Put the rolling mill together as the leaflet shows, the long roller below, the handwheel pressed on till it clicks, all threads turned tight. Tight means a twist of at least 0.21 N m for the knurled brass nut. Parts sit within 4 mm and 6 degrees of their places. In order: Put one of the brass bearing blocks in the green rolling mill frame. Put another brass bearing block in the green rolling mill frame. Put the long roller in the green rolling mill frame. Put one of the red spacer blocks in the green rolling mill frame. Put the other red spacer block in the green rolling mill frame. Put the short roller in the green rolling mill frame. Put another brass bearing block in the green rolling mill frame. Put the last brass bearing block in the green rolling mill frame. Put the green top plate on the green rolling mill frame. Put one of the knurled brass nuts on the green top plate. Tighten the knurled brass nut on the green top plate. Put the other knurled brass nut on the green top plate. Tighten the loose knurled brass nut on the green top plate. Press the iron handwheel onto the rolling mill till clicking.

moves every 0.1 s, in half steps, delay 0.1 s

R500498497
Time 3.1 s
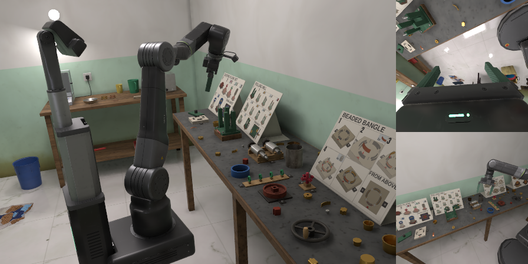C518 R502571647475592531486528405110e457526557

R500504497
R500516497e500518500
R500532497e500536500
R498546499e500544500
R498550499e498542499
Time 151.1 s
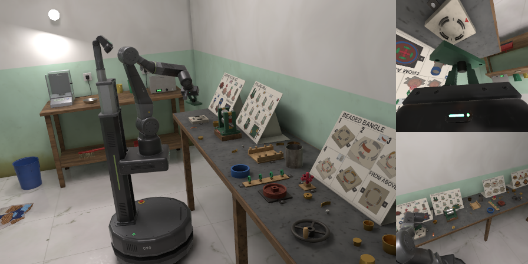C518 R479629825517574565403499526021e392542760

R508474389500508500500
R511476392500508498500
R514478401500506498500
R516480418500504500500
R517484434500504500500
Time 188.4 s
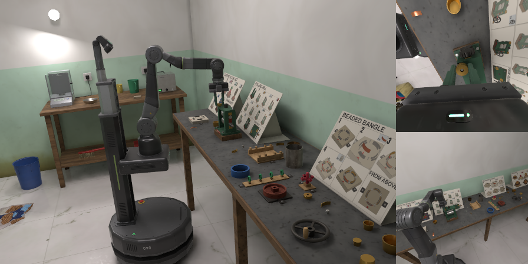C518 R518623751500600500599500485028e430543768

R500498500500606500500
R500498500500606500500
R498498500498604500500
R498498500498604500500
R498498502500606500500
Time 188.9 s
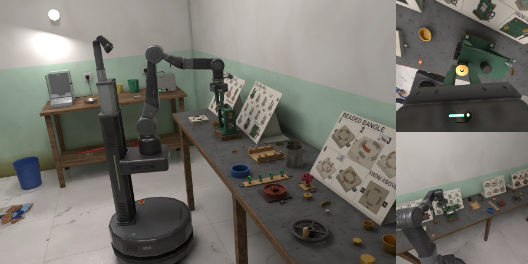C518 R518623751500600500552500415028e430543768

R498498502500606500500
R498498502500604500500
R497498504500604500500
R497498504500604500500
R497498504500606500500
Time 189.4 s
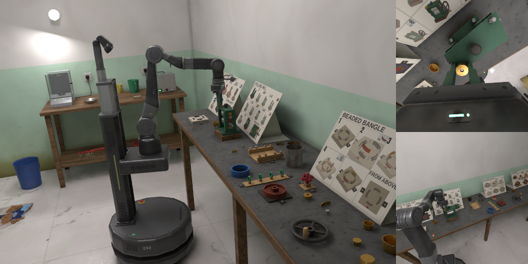C518 R519623750500600500459500409028e430543767

R497498505500606500500
R497498505500604500500
R499498506500604500500
R499498506500604500500
R498498508500606500500
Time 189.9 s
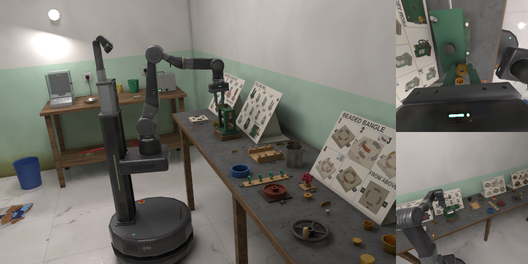C518 R518623750500600500400500491028e430543767

R500498508502606500500
R500498508502604500500
R503498507502606498500
R503498507500608498500
R499498504500608500500
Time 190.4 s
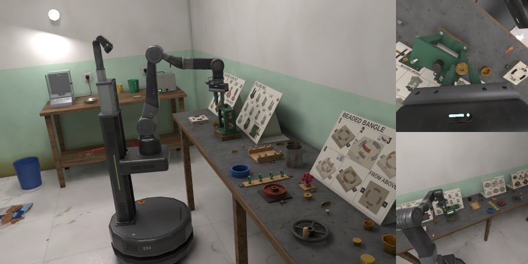C518 R518623751500600500428500570030e430543768

R498498502500600500500
R496498501500562500500
R495498503500524500500
hold
hold
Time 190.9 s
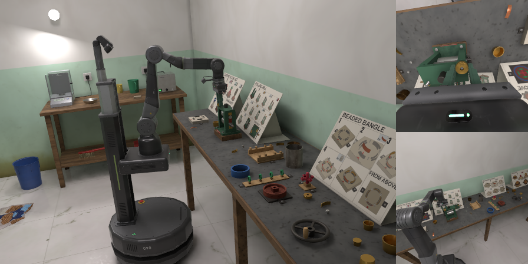C518 R519623751500600500477500597029e430543768

R495498503502502500513
hold
hold
hold
hold
hold
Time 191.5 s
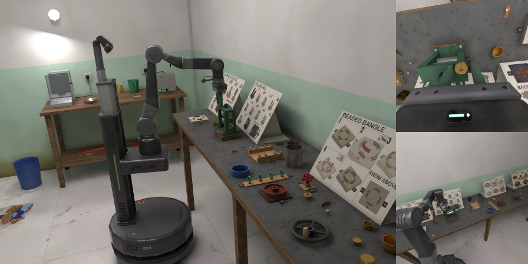C518 R518623751500600501478499598042e429543768

R500468500499500496500
R502438498498500489500
R504430499496500477500
R506444499495500466500
R506454499493500462500
